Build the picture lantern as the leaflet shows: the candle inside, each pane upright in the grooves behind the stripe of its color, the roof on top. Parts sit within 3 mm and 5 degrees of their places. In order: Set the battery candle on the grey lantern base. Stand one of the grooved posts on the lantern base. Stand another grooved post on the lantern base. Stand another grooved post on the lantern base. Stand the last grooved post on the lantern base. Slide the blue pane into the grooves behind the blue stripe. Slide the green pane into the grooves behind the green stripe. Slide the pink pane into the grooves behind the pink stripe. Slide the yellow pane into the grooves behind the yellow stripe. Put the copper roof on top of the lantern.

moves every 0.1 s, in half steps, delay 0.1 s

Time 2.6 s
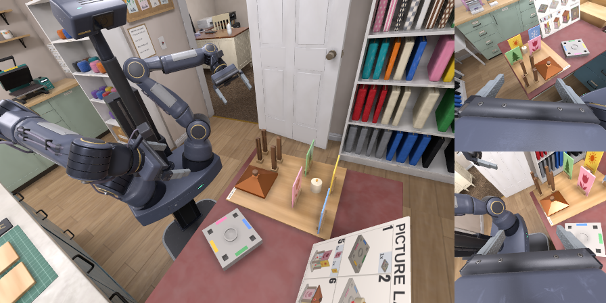C540 R447593363538566565564531430110e357543362 L497593451544560433411519459110e400552460

hold
R500494500 L499494502
R500482500e500484500 L500484500e500484500
R499468502e500466500 L500468500e500466500
R499456502e500456500 L499456502e500456500
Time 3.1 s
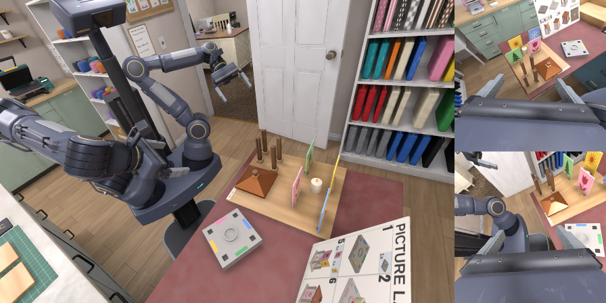C540 R447589363538566565564531430110e357540362 L497589451544560433411519459110e400549460

R499446502e500456500 L499446502e500456500
R500448500e500458500 L500448500e500458500
R500456500e500460500 L500456500e500458500
R500460500e500460500 L500460500e500460500
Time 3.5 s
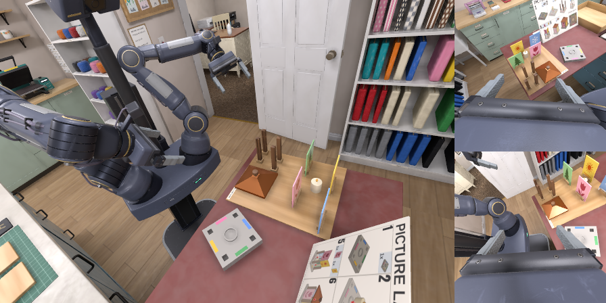C540 R447579363538566565564531430110e357533362 L497579451544560433411519459110e400542460

R499462502e500460500 L499462502e500460500
R498460501e500460500 L498460501e500460500
R498460499e500460500 L498462499e500460500
R500468500e502460501 L500470500e500460500
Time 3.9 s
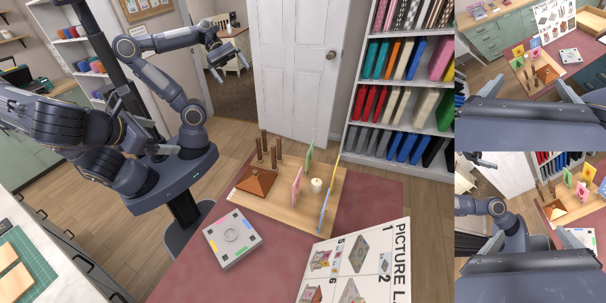C540 R447570363538566565564531430110e357522362 L497570451544560433411519459110e400531460

R500484500e502470499 L500482500e499470502
R499496502
hold
hold
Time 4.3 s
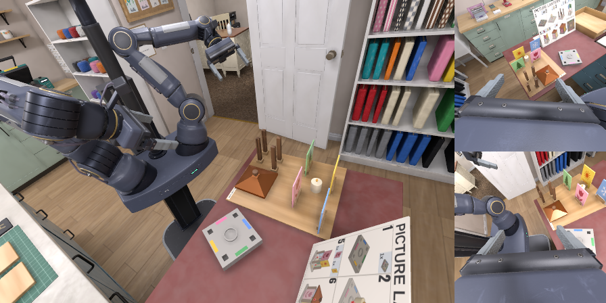C540 R447568363538566565564532430110e357518362 L497568451543560433411519459110e400527460

hold
hold
B499506502
B496520507
B493534512
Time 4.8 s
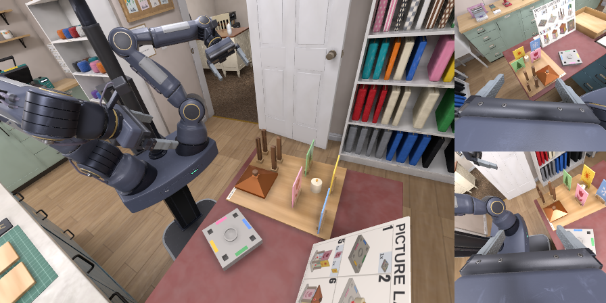C540 R448568364538566565565531431110e360518364 L498567452544560433411520459110e402527463

B492542514
B492540514
B495528510
B498511504
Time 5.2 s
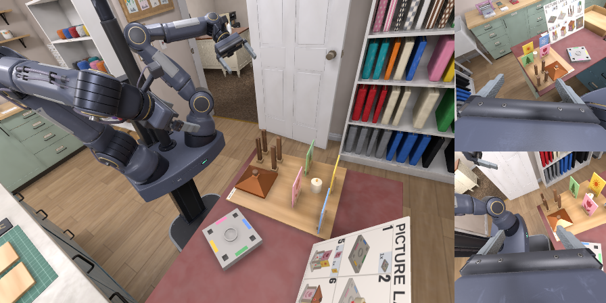C540 R462568382534567566567531433110e372518376 L508568472546560435413519455110e410527476

hold
hold
hold
hold
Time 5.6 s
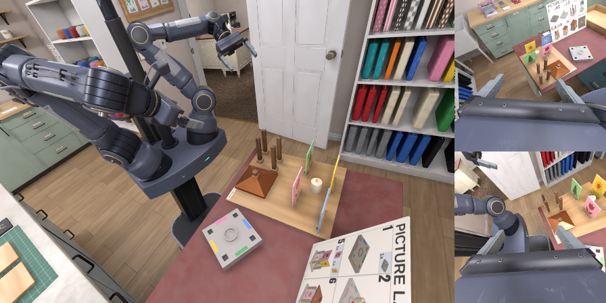C540 R461568381535566566567531433110e372518376 L507567471547560435413520455110e410527476

hold
hold
L499500498500500500485
R494500498 L504504493
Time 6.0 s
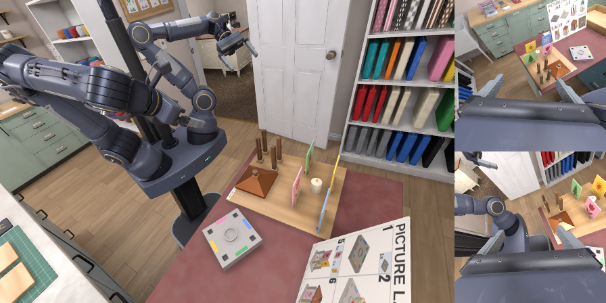C540 R462568382534566566568531433110e372518376 L508568472547560435413519455110e410527476

R487500496 L509510484500502500471
R474498489500502500500 L515520467501506502500
R461498483 L524528453505512504465
R446500477500504500500 L526532443509522505500
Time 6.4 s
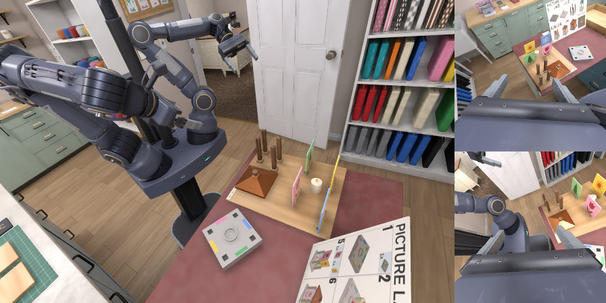C540 R459568381535566566567531433110e370518377 L510570468545561434412519457087e412526477

R437500472500508500500 L525536441511530505479
R430498468500508500500 L521534446513532506500
R428498467500508500500 L519530453513534506500
R428500467499508502500 L519528455513534506500
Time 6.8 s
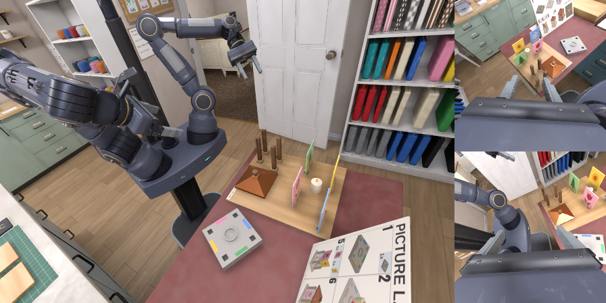C540 R446568375538566564564531430110e360519381 L515578455529568432404518477052e423522483

R428500469499508502500 L518528457513534504500
R428500467500508500500 L518526459514534502500
R428500467500508500500 L518526459514534502500
R433500471499508502500 L517526461515532500500
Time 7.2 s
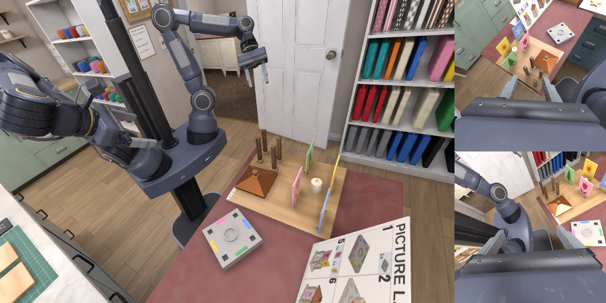C540 R428568367543566561559531425110e350522389 L520585445507576436401515508052e444517490

R441498473499506502500 L517528461515532500500
R450498478 L520528460515534498500
R463500483500502500500 L521526460515534498500
R474500489 L521526460513534497500
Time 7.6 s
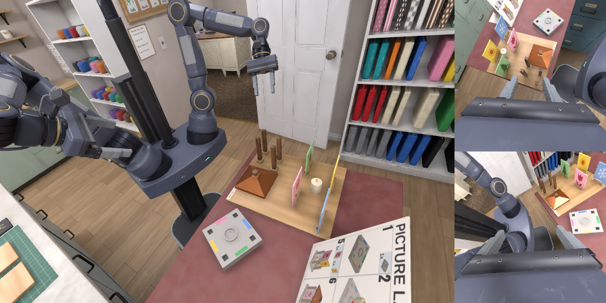C540 R417567362545566560556531423110e348522392 L523590437494582444406514531052e456516491

R483500493 L519528462514534496500
R492500498 L521528462514534494500
L521526462514532494500
L521526460512534493500
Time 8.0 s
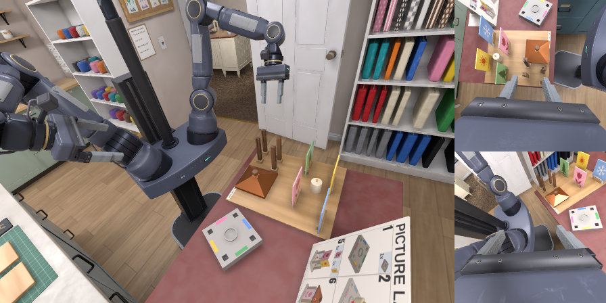C540 R414568360546566559555531423110e348523393 L528597427482589458419511558052e478519491

L523526461513534491500
L523526461513534491500
L523526463511534491500
L523526461510534488500
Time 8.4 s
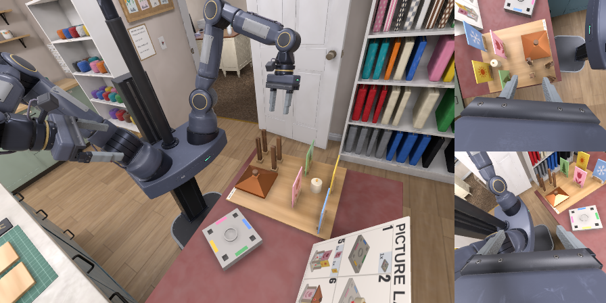C540 R414568360546566559555531423110e348523393 L533603418478593472437509577052e494524486

L523526461510532488500
L523526461510534488500
L525524463510534488500
R498498501 L525526461508534486500
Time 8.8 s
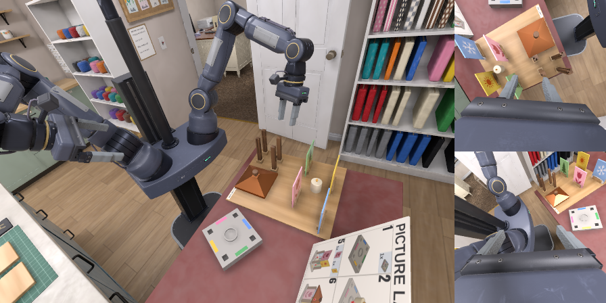C540 R414568360546566559555531423110e348523393 L539609409481597484460507591052e506530477

L525526461506534485500
L526524459506534485500e538530461
L528524460504534485500
L528526460504532487500
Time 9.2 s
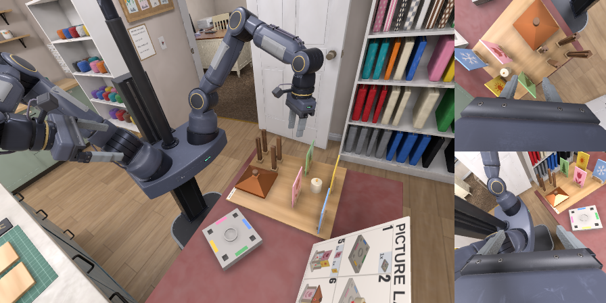C540 R414568360546566559555531423110e348523393 L544614402487599493482505598052e512535470

L525528461502534484500
L525530461502534484500
L525532461500534484500
L525534463500534485500
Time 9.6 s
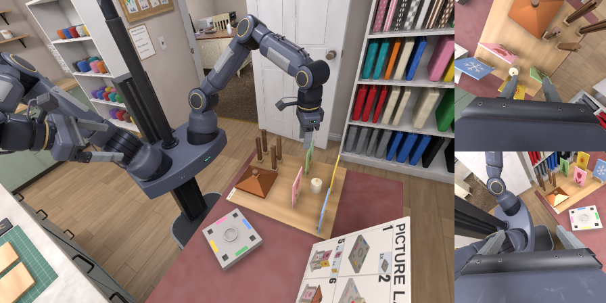C540 R414568360546566559555531423110e347523393 L550621392498600497511503599052e518542460

L523536463498534485500
L523540463498532485500
L522546465497534482500
L521556469496530484500
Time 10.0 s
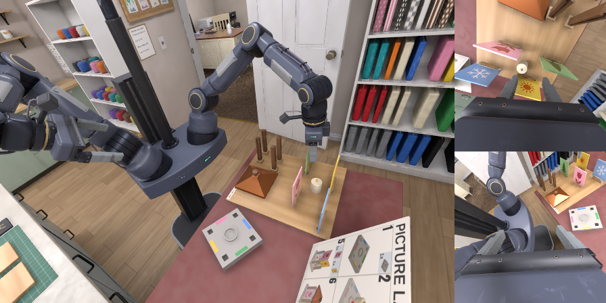C540 R414568360546566559555531423110e347523393 L555628384507600496533502595052e520546455

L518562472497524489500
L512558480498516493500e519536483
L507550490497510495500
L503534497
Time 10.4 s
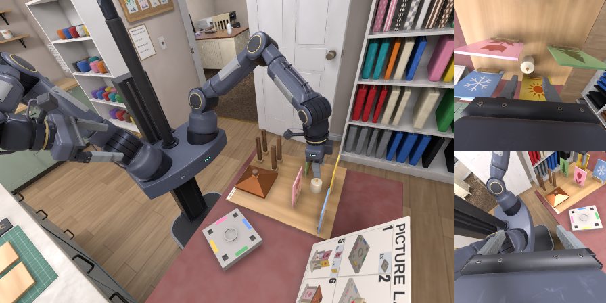C540 R414568360546566559555531423110e347523393 L559642377514599492550500586052e525554449

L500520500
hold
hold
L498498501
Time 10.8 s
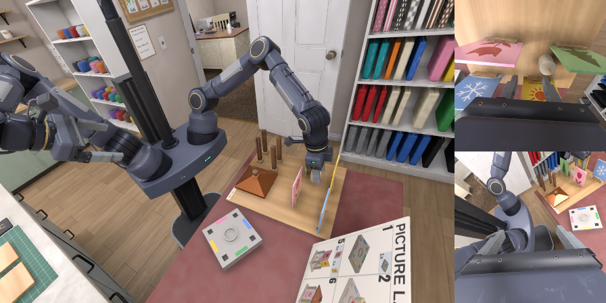C540 R414568360546566559555531423110e347523393 L560647377515598491551500586052e525556449

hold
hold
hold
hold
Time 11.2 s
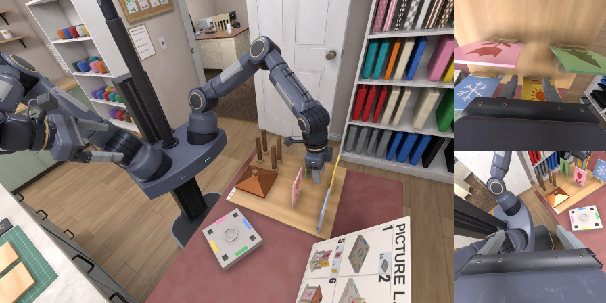C540 R414568360546566559555531423110e347523393 L559647377515598491551500586052e525556449

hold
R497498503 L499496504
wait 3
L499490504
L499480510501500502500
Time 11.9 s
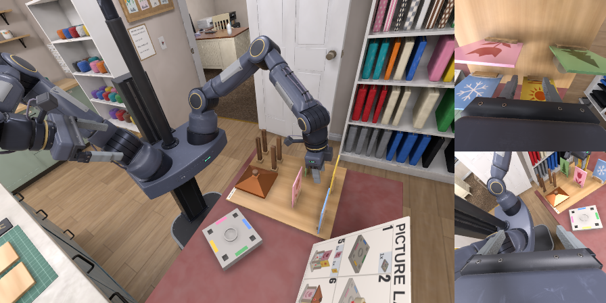C540 R413567360546566559555531423110e347523393 L559646377515598491551500586052e525555449

L505476528504500507500
L511482549506500510500
L517492567506500514500
L518502576508500517500
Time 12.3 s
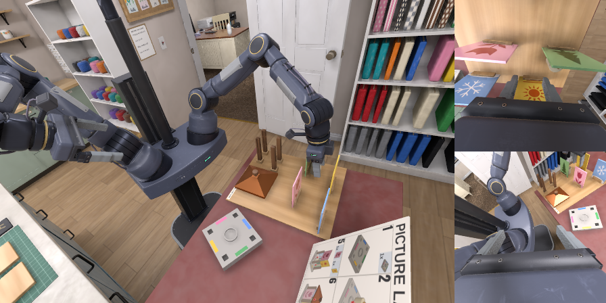C540 R413567360546566559555531423110e347523393 L561642383511599494551500586052e525554453

L517510565509500513500
L512516547506500508500
L505518526503500505500
L500516515
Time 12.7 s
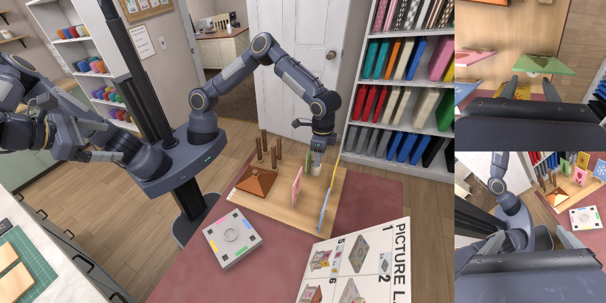C540 R413567360546566559555531423110e347523393 L565644396501600499551500586052e527555459

L499508504
hold
hold
hold
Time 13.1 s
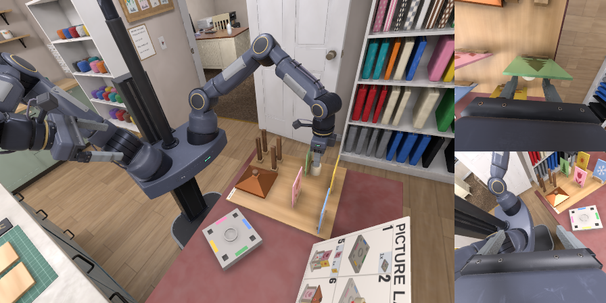C540 R413567360546566559555531423110e347523393 L565647397500600500551500586052e528556459

L498506501
L498514501
L499526502e511520499
L499536502
L499540502
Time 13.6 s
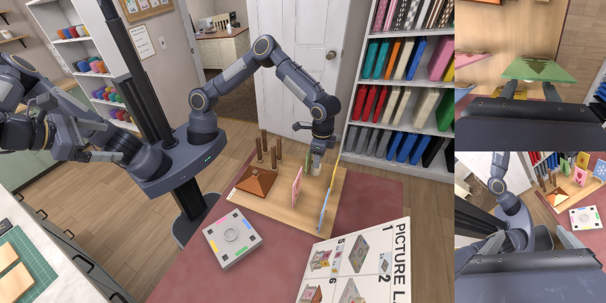C540 R413568360546566559555531423110e347523393 L565650397500600500551500586052e529558459

L498540501
L498532501
L499524502
L499512502500500500500
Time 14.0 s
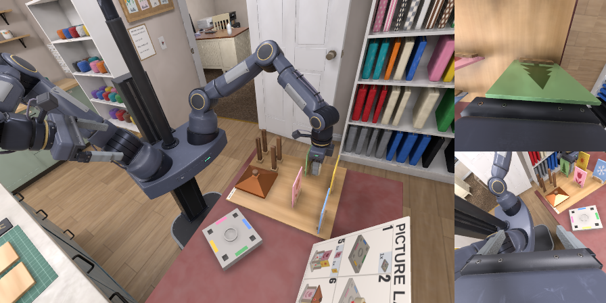C540 R413567360546566559555531423110e347523393 L565659397500600500551500586052e531563457

L499504502500500500460
L499502502500500500460
L498504501500500500460
hold
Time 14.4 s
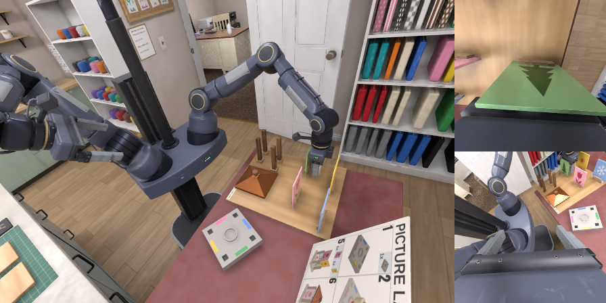C540 R413567360546566559555531423110e347523393 L565661398500600500551500586052e531563457

L498500499500500500461
hold
L499498502
L499492502
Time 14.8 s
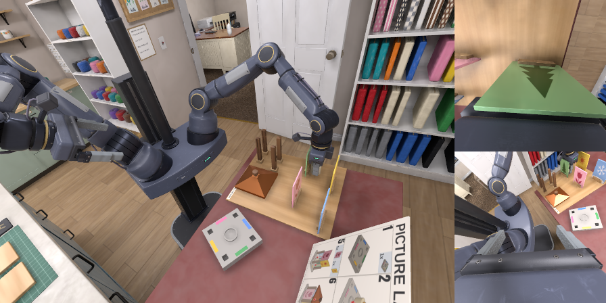C540 R413567360546566559555531423110e347523393 L565661397500600500551500586037e532564457

L498480499
L496464493
L492452485
L484450462500498500500
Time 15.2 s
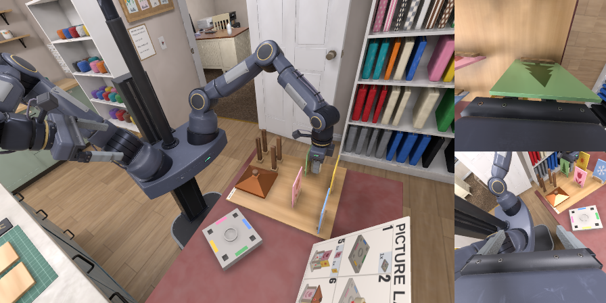C540 R413567360546566559555531423110e347523393 L564656396500600500551500586037e531562457

L474454439500496500500
L467470418500494500500e492508446
L462482404500492500500
L459490401500490500500
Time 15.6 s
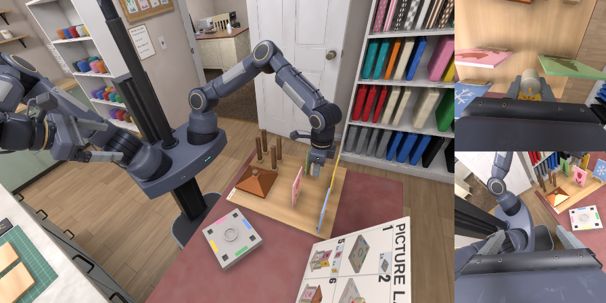C540 R413567360546566559555531423110e347523393 L559648382500600500548500588037e528560450

L459492401500490500500
L454492404500490500500
L448492404498490499500
L439494412499492498500
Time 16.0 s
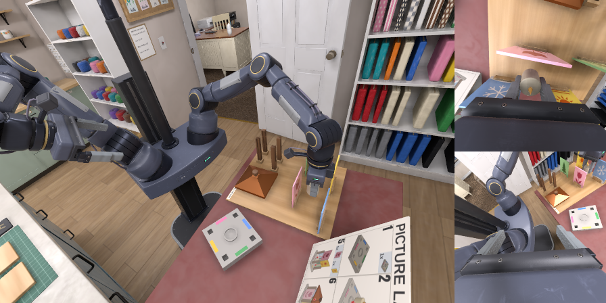C540 R413568360546566559555531423110e347523393 L549647361499600500541500591037e523565433

L430494422501492498500e465520438
L419492434500490500500
L410492444498490499500
L402492456498490499500
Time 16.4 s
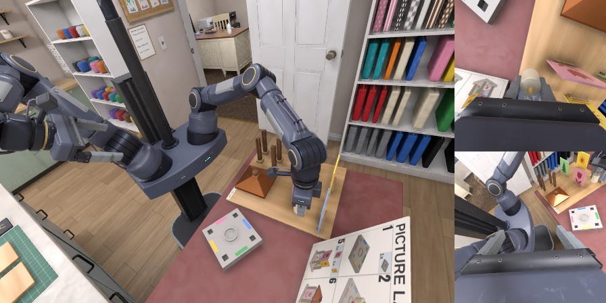C540 R413568360546566559555531423110e347523393 L533645344500600500535500594037e516568419

L398492470500492500500
L397492482499492502500
L394494491499490502500
L391494497500490500500e470474489
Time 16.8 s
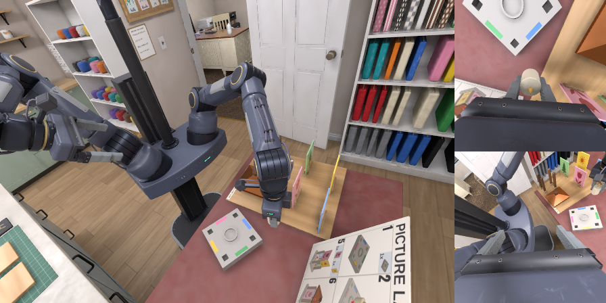C540 R413568360546566559555531423110e347523393 L511644338500600500528500596037e507564413

L392494499500492500500e468478487
L402498500500492500500e466482486
L413506501499494502500e469490485
R501498504 L425518500499496502500e474498482
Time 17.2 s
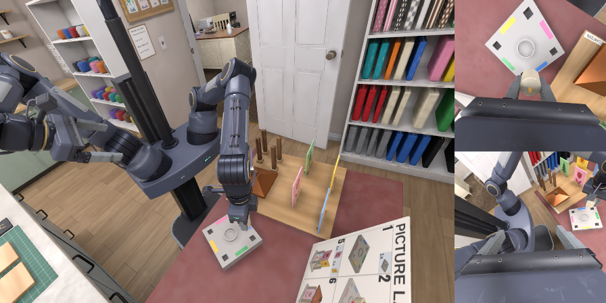C540 R413568360546566559555531423110e347523393 L486644338500600500522500598037e498558410

L448528500e482508483
L468532502500498500500
L482534503
L493524502
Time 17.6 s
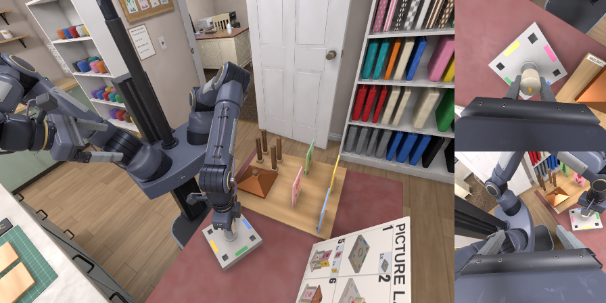C540 R413568360546566559555531423110e347523393 L478651337500600500520500598037e495560407

L499516504
hold
hold
L499498502
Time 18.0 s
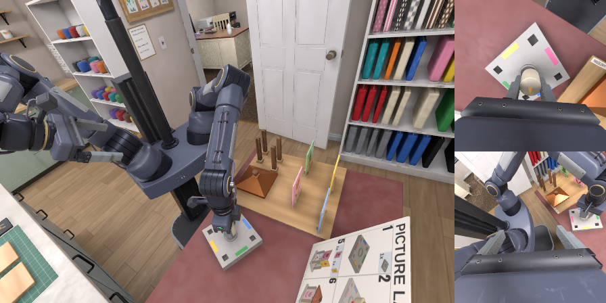C540 R413568360546566559555531423110e347523393 L478654337500600500520500598037e495561406

hold
L499498502
hold
hold
hold
hold
L501498502
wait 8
L499500502498500499500
L498504499
L496506499
L498506499
